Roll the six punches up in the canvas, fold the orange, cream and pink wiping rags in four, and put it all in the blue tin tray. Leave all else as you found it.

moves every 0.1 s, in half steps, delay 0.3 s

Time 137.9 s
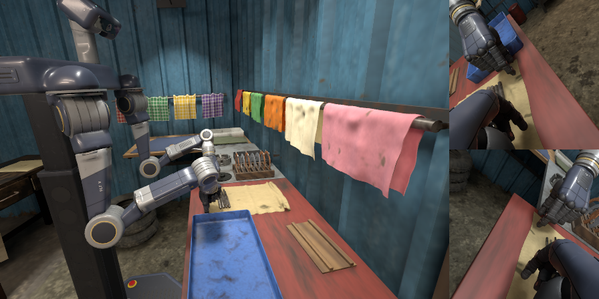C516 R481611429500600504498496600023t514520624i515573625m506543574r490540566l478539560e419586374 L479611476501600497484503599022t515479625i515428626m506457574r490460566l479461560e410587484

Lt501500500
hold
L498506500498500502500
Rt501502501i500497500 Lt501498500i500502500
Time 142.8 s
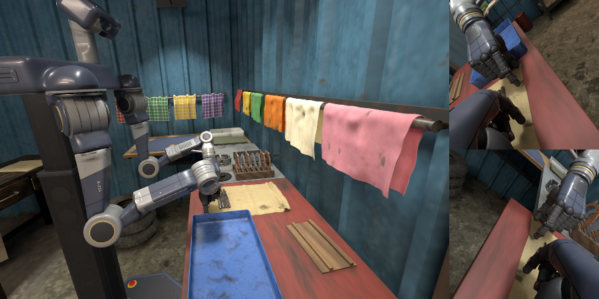C516 R481611432500599510498490599041t515507624i515583625m506543574r490540566l479539560e418587375 L479611473502599490484510598040t515491624i515417625m506456574r490460566l479461559e409587484

Rt500494499 Lt500506500
hold
Rt500494499 Lt500505500
hold
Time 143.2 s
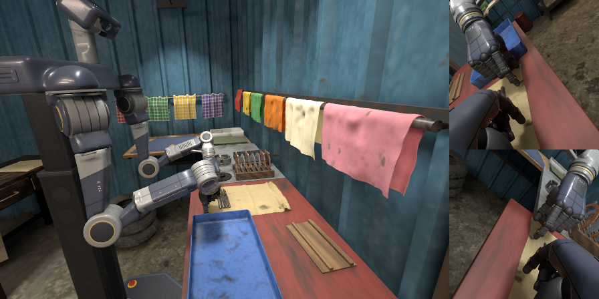C516 R481610432500599510498490599040t515508625i515583625m506543574r490540566l479539560e418587375 L479611473502599490484510598041t515493624i515417625m506456574r490460566l479461559e409587484

Rt500494500 Lt500505500
Lt500504500
Rt500495500
R500506498500500500500 L500506502500500500500t500504500
R500506500496500499500 L498506502504500501500t500503500
R500508500494500501500t499496500 L498508500506500501500
R500508500492500500500 L500508500508500502500t500503500
R500508500492502500500 L500508500508500502500
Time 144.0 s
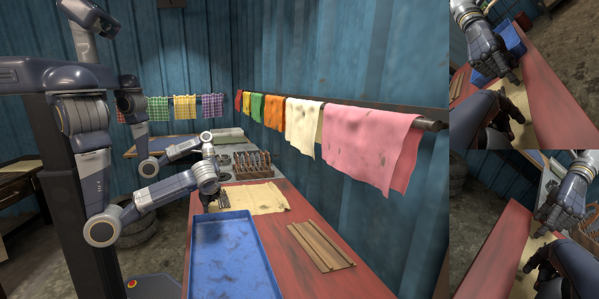C516 R481611432500600509498491600040t515508624i515583625m506543574r490540566l479539560e418587375 L479611473502600491484509598040t515492624i515417625m506456574r490460566l479461559e409587484

R500508500492502498500t499497501 L498508502508500502500t500503500
R500508500494500499500 L498508502
Rt499498500 L498508502502500500500t500503500
Rt499498500
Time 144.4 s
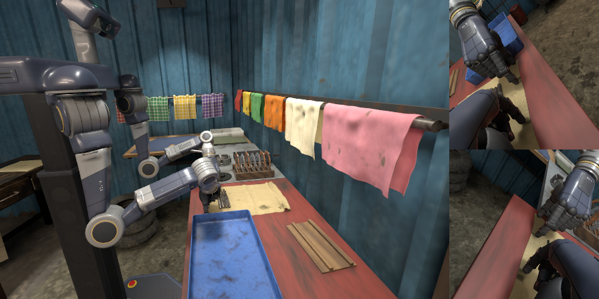C516 R481611432500600504498496600040t515508624i515583625m506543574r490540566l479539560e420586374 L479611473501600497484504599040t515491624i515417625m506456574r490460566l479461559e410587484

Rt500502500i501495500 Lt500503500
Rt500510500i501488499m500500497r500501498l501501498 Lt500502500
Rt500514499i501484498r500500497
Rt500511499i500488499m500500497l501500497
